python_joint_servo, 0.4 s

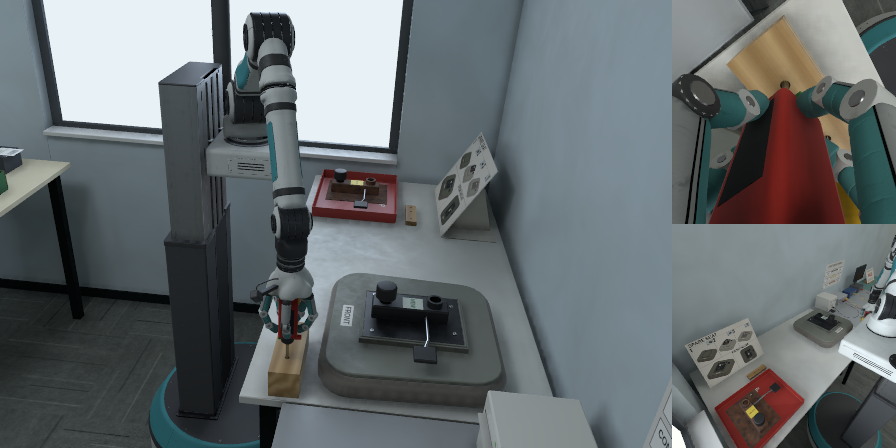R joints 69 46 102 -2 30 -158, 250 -506 158, 0 -4 -100, 0 100 -4, 36, tips 0 -30 145, 27 -10 146, 13 20 144, -8 23 144, -24 -4 144. Torso joints 826. Base. Camera 393 -1548 948, -4 89 -45, 100 8 5
arm.servo_j([1.205, 0.801, 1.776, -0.028, 0.525, -2.749])
arm.gripper.move(0.036)
arm.move_thumb(0.000, -0.030, 0.145)
arm.move_index(0.027, -0.010, 0.146)
arm.move_middle(0.013, 0.020, 0.144)
arm.move_ring(-0.008, 0.023, 0.144)
arm.move_little(-0.024, -0.004, 0.144)
torso.move(0.826)
base.move(0.000, 0.000, 0.000)

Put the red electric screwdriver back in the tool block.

arm.servo_j([1.205, 0.837, 1.766, -0.032, 0.497, -2.744])
arm.gripper.move(0.021)
arm.move_thumb(0.001, 0.001, 0.127)
arm.move_index(-0.016, 0.001, 0.113)
arm.move_middle(-0.005, -0.011, 0.118)
arm.move_ring(0.011, -0.009, 0.116)
arm.move_little(0.010, 0.007, 0.118)
